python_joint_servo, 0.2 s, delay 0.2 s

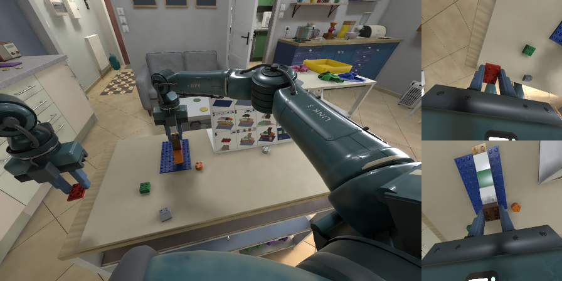R joints 97 13 -103 59 -77 84 -123, 579 -84 140, 0 1 -100, -21 -98 -1, 30. L joints 101 47 -98 106 -83 88 55, 446 198 164, -1 -1 -100, -5 -100 1, 30. Torso joints 347. Base. Head -23 40. Camera 106 -33 504, 71 -30 -64, -39 -92 0
right.servo_j([1.698, 0.233, -1.803, 1.036, -1.352, 1.458, -2.150])
right.gripper.move(0.030)
left.servo_j([1.759, 0.821, -1.715, 1.845, -1.440, 1.531, 0.965])
left.gripper.move(0.030)
torso.move(0.347)
base.move(0.000, 0.000, 0.000)
head.move(-0.400, 0.700)

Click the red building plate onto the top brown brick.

right.servo_j([1.690, 0.229, -1.805, 1.029, -1.354, 1.456, -2.154])
right.gripper.move(0.000)
left.servo_j([1.759, 0.819, -1.715, 1.841, -1.440, 1.531, 0.963])
left.gripper.move(0.000)
